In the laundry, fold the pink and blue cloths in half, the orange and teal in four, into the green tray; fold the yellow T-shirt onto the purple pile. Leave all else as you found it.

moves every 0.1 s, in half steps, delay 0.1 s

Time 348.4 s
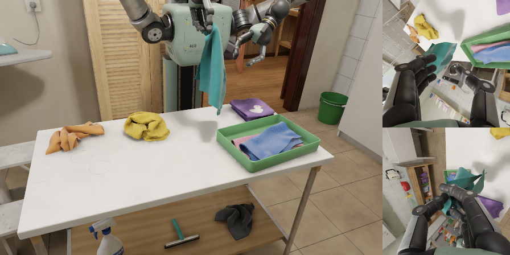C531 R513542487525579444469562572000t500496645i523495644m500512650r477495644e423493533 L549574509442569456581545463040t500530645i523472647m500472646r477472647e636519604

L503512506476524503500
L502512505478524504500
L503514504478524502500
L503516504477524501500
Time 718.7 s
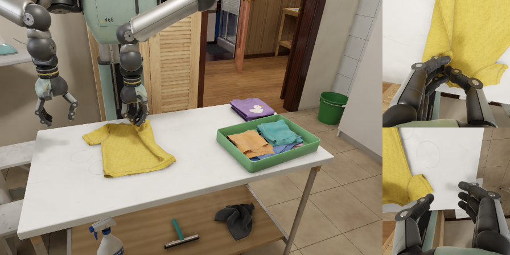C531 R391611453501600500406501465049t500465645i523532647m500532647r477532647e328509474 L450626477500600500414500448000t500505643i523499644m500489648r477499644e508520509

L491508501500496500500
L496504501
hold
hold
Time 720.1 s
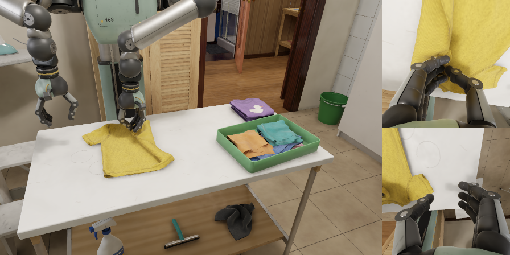C531 R391611453501600500406501465049t500465645i523532647m500532647r477532647e328509474 L446632477495600497416494446000t500506643i523496645m500489648r477496645e508525508

L496498499499500504500t500509502i500493501m500498499r500493501
L498498499499500504500t500503501i500498501m500499500r500498501
L498498499497500503500t500505500i500495500m500496500r500495500
L496498499t500501500i500499500m500499500r500499500
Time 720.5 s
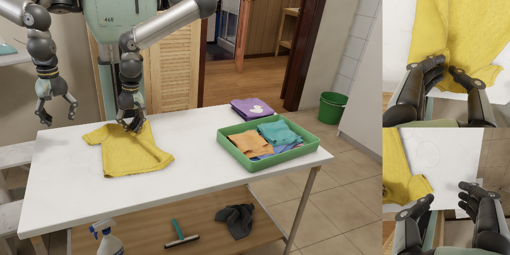C531 R391611453501600500406501465049t500465645i523532647m500532647r477532647e328509474 L445632476492600495416491446007t500513645i523489647m500489647r477489647e509526509

L496498499497500503500t500504500i500496500m500496500r500496500
L494498498t500501500i500499500m500499500r500499500
L494500498499500504500t500504500i500496500m500496500r500496500
L494500498499500504500t500501500i500499500m500499500r500499500
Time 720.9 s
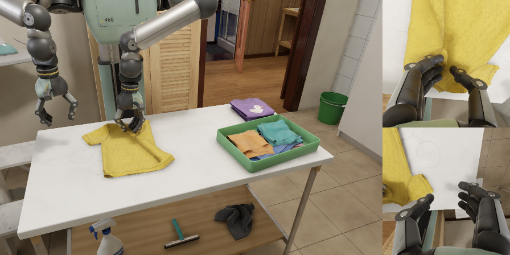C531 R391611453501600500406501465049t500465645i523532647m500532647r477532647e328509474 L443632475490599494416488446012t500516645i523486647m500486647r477486647e510526509

L492498498497500503500t500504500i500496500m500496500r500496500
L487498494497500503500t500501500i500499500m500499500r500499500
L480498491t500504500i500496500m500496500r500496500
L476498490497500503500t500501500i500499500m500499500r500499500
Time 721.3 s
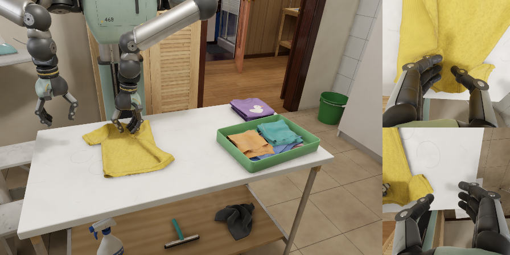C531 R391611453501600500406501465049t500465645i523532647m500532647r477532647e328509474 L441632474488599492417486447018t500518645i523483647m500483647r477483647e509527509

L476496488t500504500i500496500m500496500r500496500
L483494488499500504500t500501500i500499500m500499500r500499500
L493486489499502502500t500504500i500496500m500496500r500496500
L503476490501506498500t500501500i500499500m500499500r500499500
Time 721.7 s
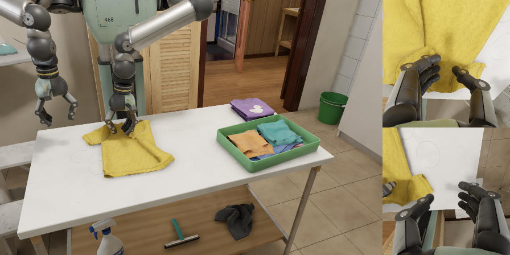C531 R391611453501600500406501465049t500465645i523532647m500532647r477532647e328509474 L436631471486599491417483447023t500521645i523480647m500480647r477480647e506528507

L511458491501508498500t500504500i500496500m500496500r500496500
L514446490501508498500t500501500i500499500m500499500r500499500
L515446492501506498500t500504500i500496500m500496500r500496500
L514458496501504498500t500507500i500494500m500494500r500494500
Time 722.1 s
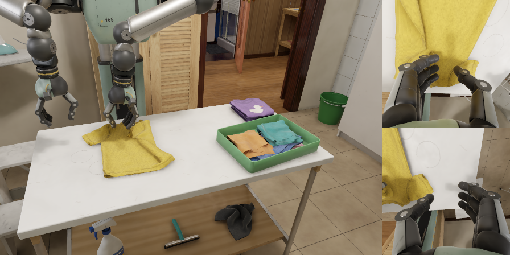C531 R391611453501600500406501465049t500465645i523532647m500532647r477532647e328509474 L438622468487599492414485452028t500524645i523478647m500477647r477477647e506522508

L511476499t500509500i500492500m500492500r500492500
hold
hold
hold
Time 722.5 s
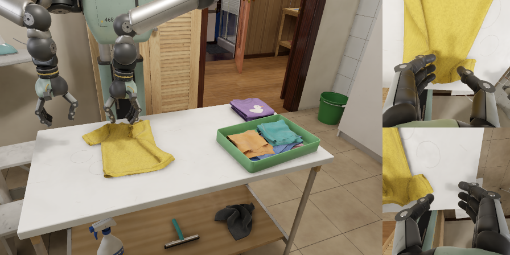C531 R391611453501600500406501465049t500465645i523532647m500532647r477532647e328509474 L440618467488599493413486453044t500531645i523470647m500470647r477470647e507518509

hold
hold
L519492492501502498500
L542486480503504497500i500499500m500499500r500499500
L563482468503506497500
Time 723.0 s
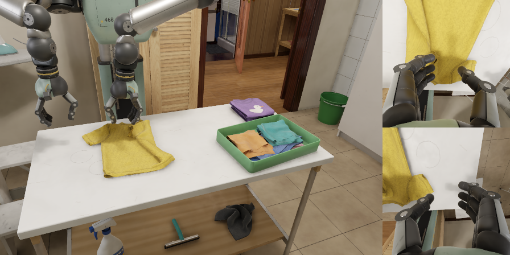C531 R391611453501600500406501465049t500465645i523532647m500532647r477532647e328509474 L442617465489599493412487453046t500533645i523469647m500469647r477469647e507518509

L579480458501508496500t500501500
L581482457502508494500i500499500m500499500r500499500
L579488458502510492500
L574492459502510494500t500501500i500499500m500499500r500499500
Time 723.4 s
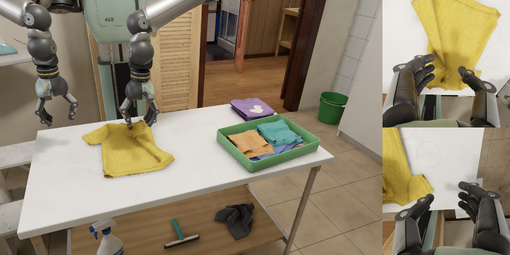C531 R392611453501600500406501465049t500465645i523532647m500532647r477532647e328509474 L459614456492600496409492458047t500533645i523469647m500468647r477468647e511514511

L570494459502508494500
L565496460502506494500
L560500463502506494500
L557510466502504494500
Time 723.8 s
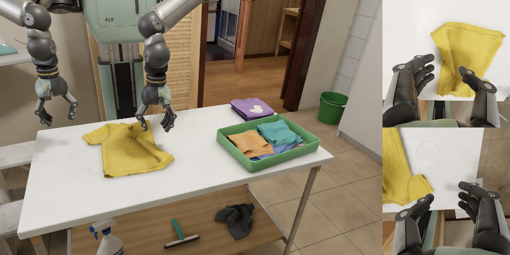C531 R391611453501600500406501465049t500465645i523532647m500532647r477532647e328509474 L474613446496600499407496464048t500534645i523468647m500468647r477468647e509513510

L550520468500500494500
L540520475499500496500
L526516483
L514508494
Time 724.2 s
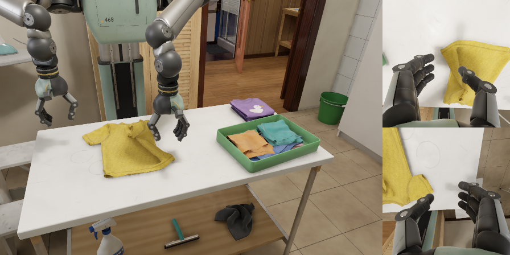C531 R391611453501600500406501465049t500465645i523532647m500532647r477532647e328509474 L484617439500600500406500465048t500534645i523468647m500468647r477468647e504517508

hold
hold
hold
L501506503500502500500
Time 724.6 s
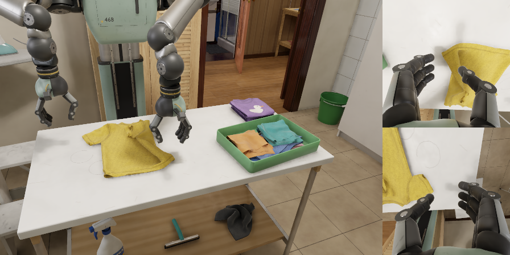C531 R391611453501600500406501465049t500465645i523532647m500532647r477532647e328509474 L485618439500600500406500465048t500534645i523468647m500468647r477468647e504518507

L503516503500506500500
L506526502500512500500
L508530501498516499500t500499500i500501500m500501500r500501500
L508536502498516499500
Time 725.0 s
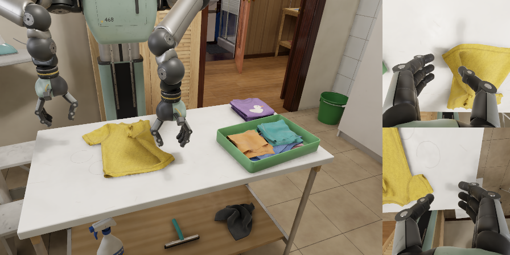C531 R391611453501600500406501465049t500465645i523532647m500532647r477532647e328509474 L486622438500600500404500471048t500534645i523468647m500468647r477468647e503520507

L508534502500514500500
L508534502500514500500r500501500e490536493
L505534504500516500500
L505528504500512500500
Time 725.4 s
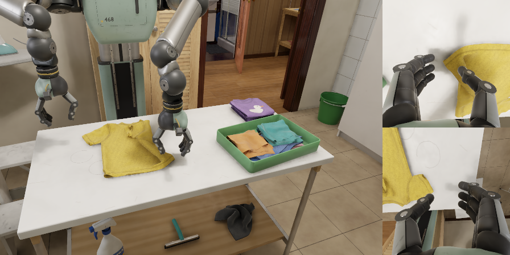C531 R391611453501600500406501465049t500465645i523532647m500532647r477532647e328509474 L487631438500600500402500483047t500533645i523469647m500468647r477469647e502525506

L503516503498508499500
L503508503
L503502505500502500500
hold
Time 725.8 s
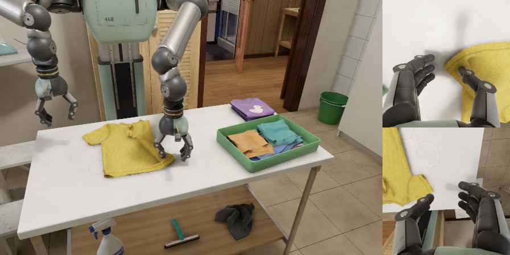C531 R391611453501600500406501465049t500465645i523532647m500532647r477532647e328509474 L487634438500600500401500488047t500533645i523469647m500469647r477469647e501528506

hold
hold
L501502503
L501506503
L501508504
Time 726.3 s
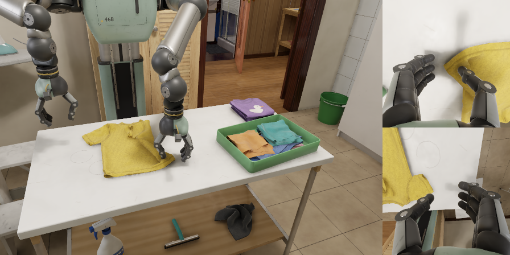C531 R391611453501600500406501465049t500465645i523532647m500532647r477532647e328509474 L487635438500600500401500489047t500533645i523469647m500469647r477469647e501529506

L501506504
L501506503
L501506503
L501504504
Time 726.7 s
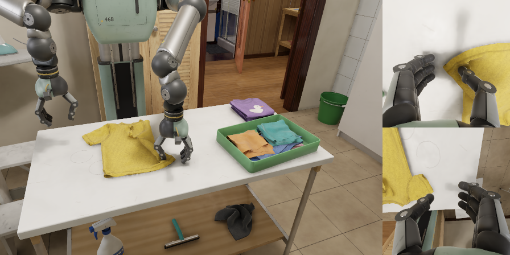C531 R391611453501600500406501465049t500465645i523532647m500532647r477532647e328509474 L487637438500600500401500488047t500533645i523469647m500469647r477469647e500530506

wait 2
Lt500499500
Lt500499499
hold
Lt500498500i500501500m500501500r500501500
Lt500495499i500503499m500503499r500503499
L499500504t500498501i500503500m500503500r500503500
L497500503t500498500i500502500m500502500r500501500
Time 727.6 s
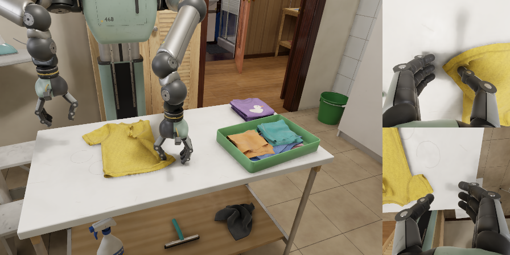C531 R391611453501600500406501465049t500465645i523532647m500532647r477532647e328509474 L487637438500600500401500489044t500531645i523470647m500469647r477470647e500531506

L497500503t500495500i500503500m500503500r500503500
L497500503t500498500m500502500r500502500
L497500503t500499500i500501500m500501500r500501500
L497500503t500496500i500502500m500503500r500502500
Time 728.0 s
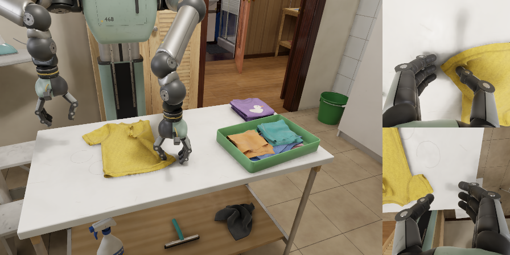C531 R391611453501600500406501465049t500465645i523532647m500532647r477532647e328509474 L486637438500600500401500489038t500528645i523473647m500472647r477473647e499531506

L495500503t500500501i500501500m500501500r500501500
L495500503t500497500i500504500m500504500r500504500
L497500503t500496500i500505500m500505500r500505500
L497500503i500505500m500505500
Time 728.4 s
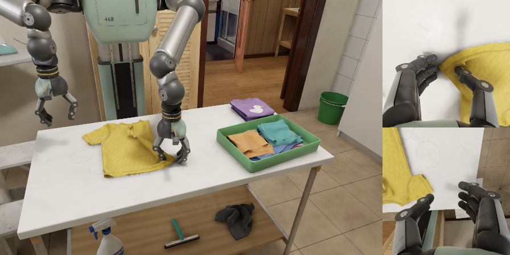C531 R391611453501600500406501465049t500465645i523532647m500532647r477532647e328509474 L486637438500600500401500488033t500525645i523474647m500474647r477474646e499531505

L495500503t500496500i500505500m500505500r500505500
L495500503t500499500i500501500m500501500r500501500
L497500503t500494499i500503499m500503499r500503499
L497500503t500490497i500506498m500506498r500505498
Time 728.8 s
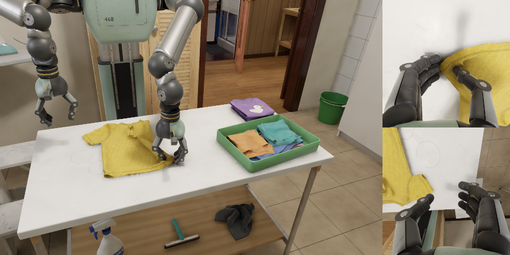C531 R391611453501600500406501465049t500465645i523532647m500532647r477532647e328509474 L485637438500600500401500489024t500521644i523480647m500480647r477479646e498531505

L497500503t500489496i500507498m500507498r500506498
L497500503t500491497r500506499
L497498503t500494498i500504499m500504499
Lt500496499i500503500m500503500r500503500
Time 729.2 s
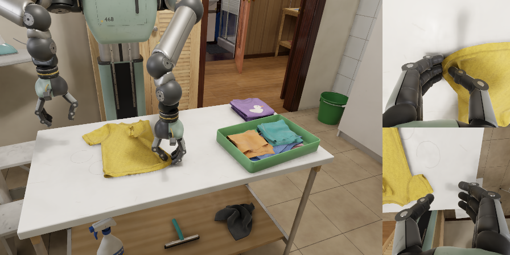C531 R391611453501600500406501465049t500465645i523532647m500532647r477532647e328509474 L484637438500600500401500488008t500512641i523486645m500486645r477485645e497531505

L497496503t500496500i500503500m500503500r500503500
L497498503t500497500m500503500r500503500
L497498503t500497500i500503500m500503500r500503500
L497498503t500497499m500504499r500503499
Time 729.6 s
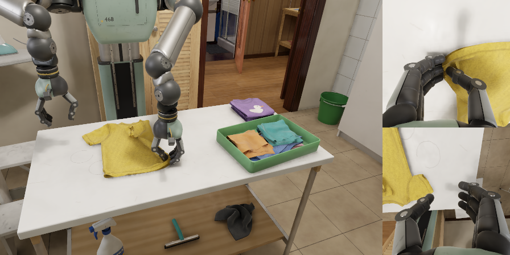C531 R391611453501600500406501465049t500465645i523532647m500532647r477532647e328509474 L483637437500600500401500488002t500508641i523489645m500488645r477488645e497531505

L497498503t500496499i500503500r500503500
L497498503m500505499
Lt500496499i500502500r500502500
Lt500496499i500502500m500506499r500502500
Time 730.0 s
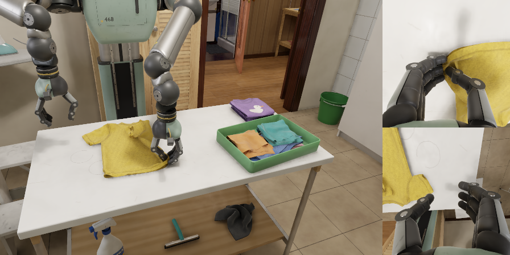C531 R391611453501600500406501465049t500465645i523532647m500532647r477532647e328509474 L482637437500600500401500488000t500506641i523492645m500488645r477491645e496531505

Li500502499
Lt500495498i500502499r500502499
Lm500507498
Li500502500r500502500
Lt500495498
hold
Lt500494498m500508497
Li500501500
Lr500501500
Li500501500
Lt500494497i500501500m500509497
L501494504498498499500r500501499
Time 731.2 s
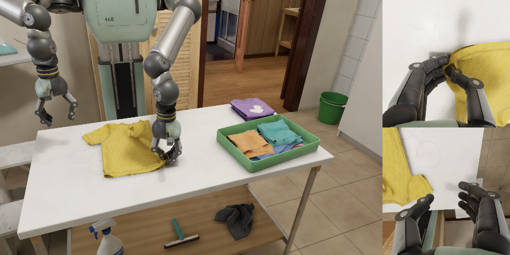C531 R391611453501600500406501465049t500465645i523532647m500532647r477532647e328509474 L482637437500600500401500488000t500506642i523496644m500488647r477495645e496531505

L501488504497496501500
L499482502497494501500
L498476499497492501500
L496474499495488503500
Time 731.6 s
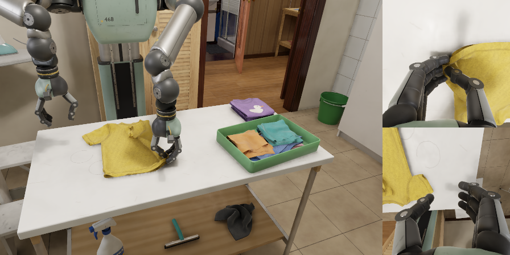C531 R391611453501600500406501465049t500465645i523532647m500532647r477532647e328509474 L482635437500600499401500486000t500506642i523496644m500488647r477496644e498530505

L494474498495482503500
L493476496497476503500
L490476493498472506500
L487478489498470506500
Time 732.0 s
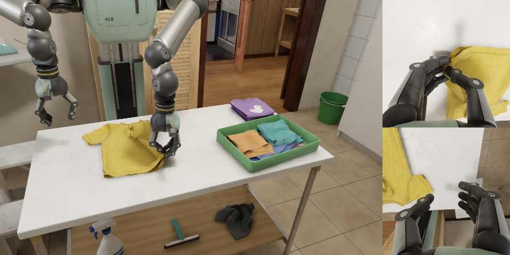C531 R391611453501600500406501465049t500465645i523532647m500532647r477532647e328509474 L480630436498600496404497473000t500506642i523496644m500488647r477496644e501527506

L484482491496468505500
L482488490496470505500
L484494491498470506500
L483500493500468506500
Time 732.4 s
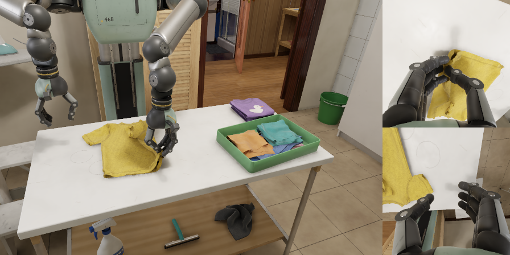C531 R391611453501600500406501465049t500465645i523532647m500532647r477532647e328509474 L476626433496600493413493452000t500505642i523496644m500488647r477496644e500527506

L483504493500468506500
L484508491498468506500
L482512492498468506500
L483512495498474506500
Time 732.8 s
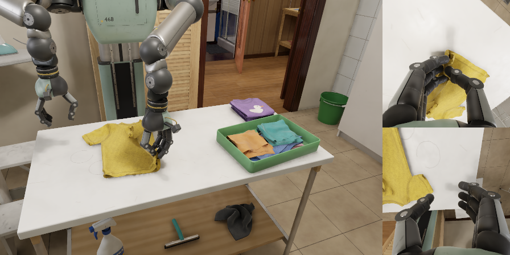C531 R391611453501600500406501465049t500465645i523532647m500532647r477532647e328509474 L472627430493599491428489432000t500505642i523496644m500488647r477496644e497531505

L489510496499480504500
L494506498499488502500
L497500501
hold
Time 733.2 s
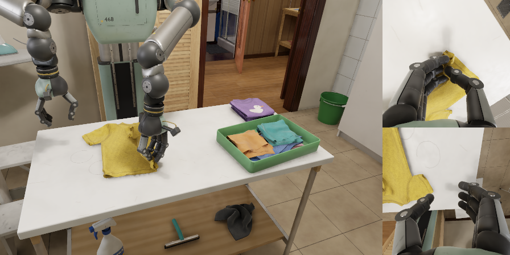C531 R391611453501600500406501465049t500465645i523532647m500532647r477532647e328509474 L469630428492599489440486421000t500505642i523496644m500488647r477496644e495534505

hold
hold
hold
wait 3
L497502503500502500500
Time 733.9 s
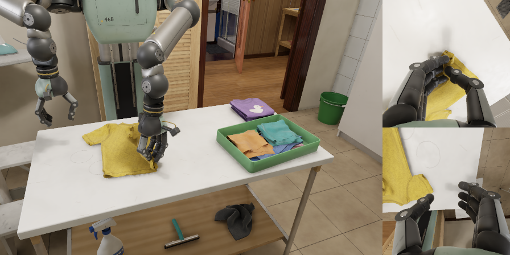C531 R391611453501600500406501465049t500465645i523532647m500532647r477532647e328509474 L469630428492599489440486421000t500505642i523496644m500488647r477496644e495534505

L493506502500504500500
L489510501500508500500
L489510501500508500500t500494498
L490506499497506501500t500497499i500499500m500508497r500499501
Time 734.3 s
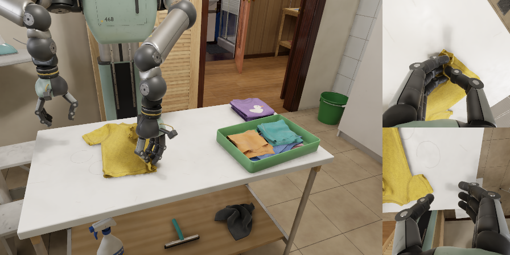C531 R391611453501600500406501465049t500465645i523532647m500532647r477532647e328509474 L467632427492599490436487424000t500505642i523496644m500488647r477496644e492535504

L494500500497504501500t500503502i500495502m500503499r500495503
L496498501497502501500t500509503i500491503m500500499r500492503
L496498501497500503500t500508503i500494502m500501499r500494502
L497498501t500510502i500493501m500497500r500493501
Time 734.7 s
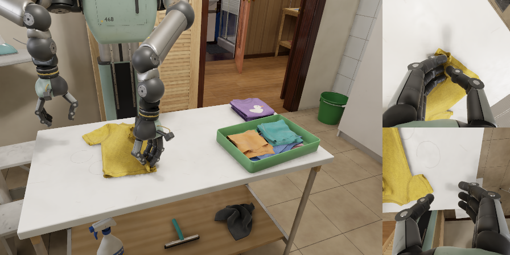C531 R391611453501600500406501465049t500465645i523532647m500532647r477532647e328508474 L465633426490599488435485426003t500509644i523491646m500489647r477491646e490536504

L498498499497500501500t500503501i500498500m500499500r500498500
L498498499497500501500t500505500i500495500m500496500r500496500
L497498501497500503500t500501500i500498500m500499500r500499500
L498496499t500504500i500495500m500496500r500495500
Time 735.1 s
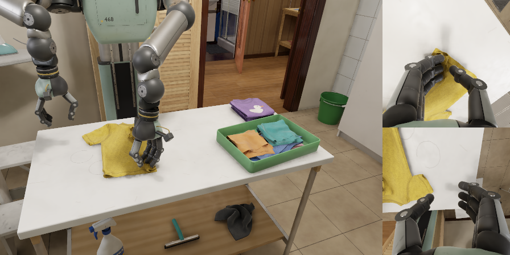C531 R391611453501600500406501465049t500465645i523532647m500532647r477532647e328509474 L465633425489598487435483426012t500516645i523486646m500486646r477487647e491536504

L498498499497500501500t500501500i500499500m500499500r500498500
L496498499497500501500t500504500i500496500m500496500r500495500
L497498497497500503500t500501500i500499500m500499500r500499500
L493498496t500504500i500496500m500496500r500496500
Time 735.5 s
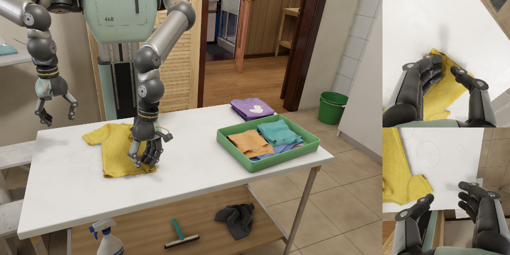C531 R391611453501600500406501465049t500465645i523532647m500532647r477532647e328509474 L464632424487598485435481426018t500518645i523483646m500483647r477483647e491537504

L491498495497500503500t500501500i500499500m500499500r500499500
L486496491t500505500i500496500m500496500r500496500
L485496489497500503500t500501500i500499500m500499500r500499500
L485496489t500504500i500496500m500496500r500496500
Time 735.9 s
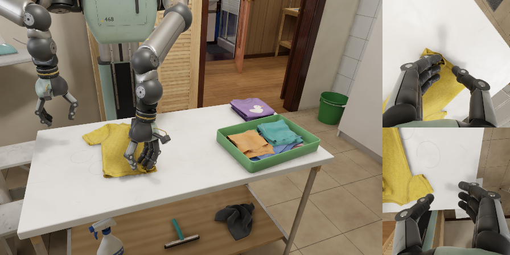C531 R391611453501600500406501465049t500465645i523532647m500532647r477532647e328509474 L461632421485598484435478427023t500521645i523480647m500480647r477480647e488538504

L490496493497500501500t500507500i500493500m500493500r500494500
L494496498r500494500
hold
hold
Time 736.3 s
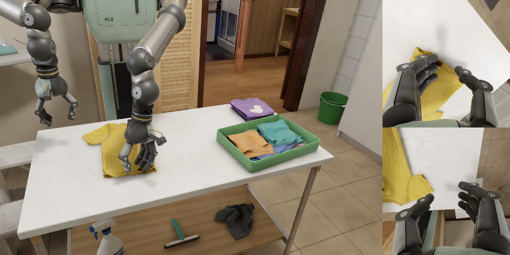C531 R391611453501600500406501465049t500465645i523532647m500532647r477532647e328508474 L459632419484597482436476427035t500527645i523474647m500474647r477474647e483539504

hold
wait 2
L502498507
hold
L502498507
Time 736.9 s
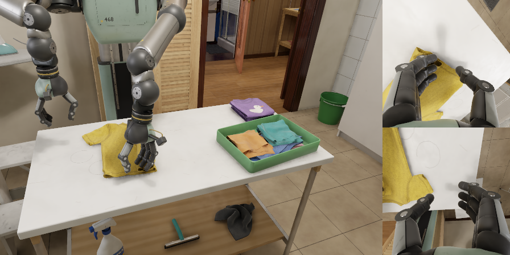C531 R391611453501600500406501465049t500465645i523532647m500532647r477532647e328508474 L459632419484597482436476427038t500528645i523473647m500473647r477473647e483539504

hold
hold
R506502506499498502500 L503484509t500501500i500499500m500499500r500499500
R512506510499496502500 L504470514
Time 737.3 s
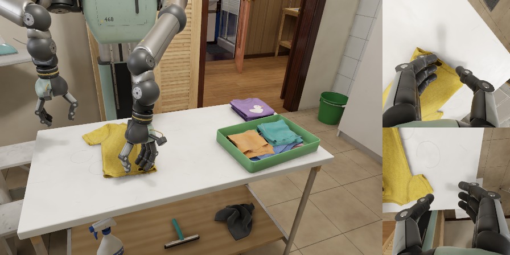C531 R391611453501600500406500465049t500465645i523532647m500532647r477532647e328508474 L459632419484597482436476427038t500528645i523473647m500473647r477473647e483539504

R517510514500492500500t500501500m500499500 L511458518501500498500t500502500i500498500m500498500r500497500
R522512517500492500500 L513452525503500497500t500501500i500499500m500499500r500499500
R523514520500492500500 L516450528t500503500i500497500m500497500r500497500
R521516519500492500500 L521456532503498499500t500501500i500499500m500499500r500499500
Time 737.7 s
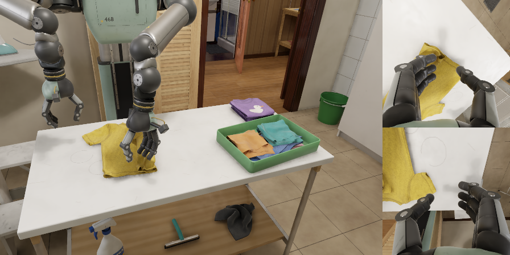C531 R395614456500600500408500460048t500466645i523532647m500532647r477532647e331509472 L461623423486598483435478427041t500530645i523472647m500472647r477471647e492532504

R522516517500490500500 L524462535507488498500t500503500i500497500m500497500r500497500
R524516518500490500500 L528464538507476498500t500501500i500499500m500499500r500499500
R524514518498492499500 L534468544507470498500t500503500i500498500m500498500r500498500
R522514517498492499500 L541470549509468499500t500501500i500499500m500499500r500499500
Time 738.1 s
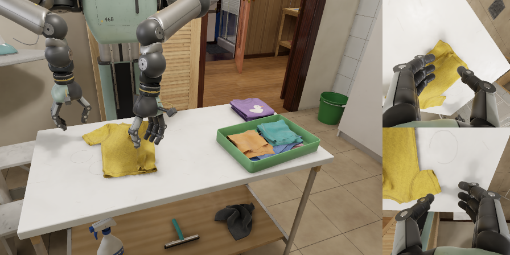C531 R400618459500600500411500454048t500466645i523532647m500532647r477532647e336511469 L467614430490598485445482419045t500532645i523470647m500469647r477469647e503525506

R522514517500492500500 L548472553509468499500t500502500i500498500m500498500r500498500
R522514517501492498500 L551474558507468498500i500499500m500499500r500499500e553468525
R524514518501492498500 L557478564507468498500i500499500m500499500r500499500e552456529
R522514517500492500500 L559480565509468499500i500499500m500499500e552464533
